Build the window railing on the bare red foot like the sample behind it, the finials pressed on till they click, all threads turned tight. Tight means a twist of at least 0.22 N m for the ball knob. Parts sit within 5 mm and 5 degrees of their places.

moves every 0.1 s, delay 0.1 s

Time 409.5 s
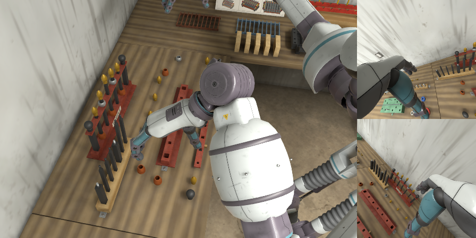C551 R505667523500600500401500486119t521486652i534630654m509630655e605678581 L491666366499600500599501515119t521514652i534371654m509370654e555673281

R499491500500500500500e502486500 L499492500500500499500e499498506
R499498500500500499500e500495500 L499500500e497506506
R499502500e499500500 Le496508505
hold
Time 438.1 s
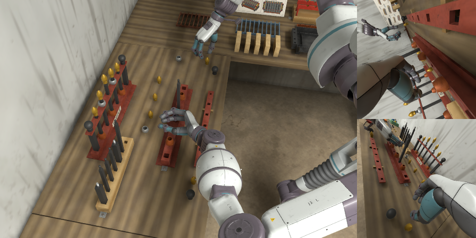C551 R531765573501600500414501449034t521531653i533585655m509585655e619623572 L477765459404521520479499402019t522462653i534423654m509422654e540708317

L456500458e512502474
L457499460500499500500e512504477
L460500469e509507486
L464500480e505508496
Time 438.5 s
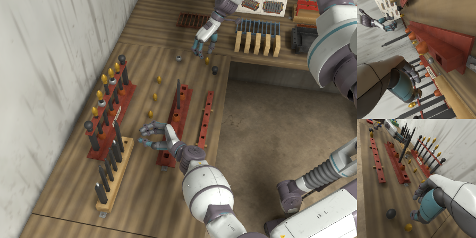C551 R531765573500600500414501449034t521531653i533585655m509585655e619623572 L458764442404520519480499402019t522462653i534423654m509422654e544709308

L471500493e501508504
L476499501e497506510
L480501505e496506512
L481499504e497505511
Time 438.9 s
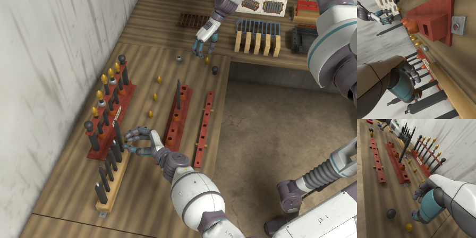C551 R531765573501600500414501449034t521531653i533585655m509585655e619623572 L446765439404520519480499402019t522462653i534423654m509422654e544712311

L489500502501499500500e498504507
L496500501
L500500500
hold
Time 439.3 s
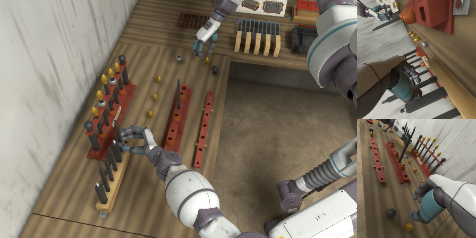C551 R531765573501600500414501449034t521531653i533585655m509585655e619623572 L442765440404520518481500402018t522461653i534423654m509422654e544713312

hold
hold
Lt500499500i500501500m500502500
Lt500496500i500505500m500505500
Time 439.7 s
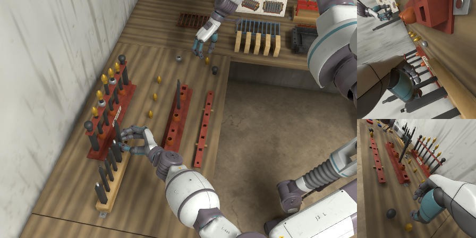C551 R531765573501600500414501449034t521531653i533585655m509585655e619623572 L442765440404520518481500402018t522461653i534423654m509422654e544713312

Lm500505500
Lt500496500i500505500m500505500
Lt500496500i500505500m500505500
Lt499500500i500501500m500501500
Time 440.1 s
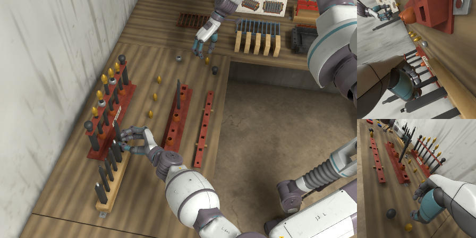C551 R531765573501600500414501449034t521531653i533585655m509585655e619623572 L442764440404520518481500402010t522458653i534428655m509428655e544713312

Lt500494498i499502499m500502498
Lt501488496i499505498m499505497
Lt502483494i499507497m499507496
Lt501485495
